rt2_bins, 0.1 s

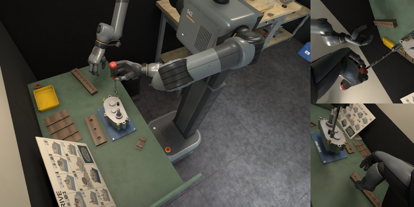R 497 -297 995, 0 0 -100, 87 50 0, 46, tips 17 16 124, 26 78 125, 6 78 125, -13 40 66. L 473 -115 1111, 99 12 -5, -12 99 4, 18, tips 16 -27 123, 25 -62 125, 6 -62 124, -14 -64 121. Base. Camera 682 495 1807, -36 -45 -82, -86 50 10

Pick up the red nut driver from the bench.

0 128 128 128 128 128 128 134 128 128 128 128 128 128 128 128 128 128 128 128 128 127 126 129 128 127 246 128 128 128 128 128 128 128 128 128 128 128 128 128 128 128
